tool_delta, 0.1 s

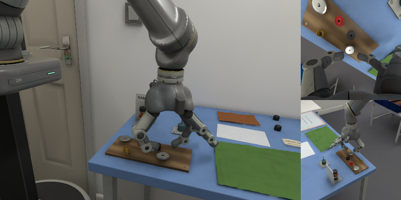R 49 284 446, 0 100 0, 94 0 33, 35, tips 0 -31 158, 30 124 157, 0 28 160, -30 124 157. Camera 326, 1 33 94, 100 -4 0

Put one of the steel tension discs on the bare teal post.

R500500517500500500499t500500500i500501500m500500500r500501500
